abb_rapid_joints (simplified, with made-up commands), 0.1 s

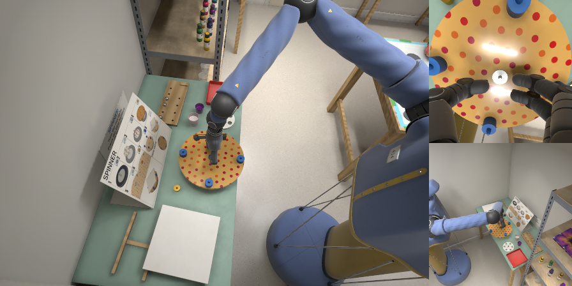R joints 108 14 -122 99 -60 12 -122, 758 9 98, 1 1 -100, 42 -91 0, 36, tips 0 -30 159, 15 28 160, -15 28 160. Torso joints 698. Base. Camera 599 550 1114, 14 -50 -85, -93 -37 6
MoveAbsJ [108.2,14.4,-122.5,99.2,-59.7,12.4,-121.8], v10, fine, tool0;
g_MoveTo 36.2;
Set_thumb [0.0,-30.3,158.8];
Set_index [15.2,28.4,160.3];
Set_middle [-15.2,28.4,160.2];
Set_torso [697.5];
Set_base [0.0,0.0,0.0];

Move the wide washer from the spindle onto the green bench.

MoveAbsJ [107.4,14.3,-122.8,99.0,-59.4,11.8,-122.0], v40, fine, tool0;
g_MoveTo 36.4;
Set_thumb [0.0,-30.4,158.9];
Set_index [15.2,29.0,160.2];
Set_middle [-15.2,28.2,160.1];
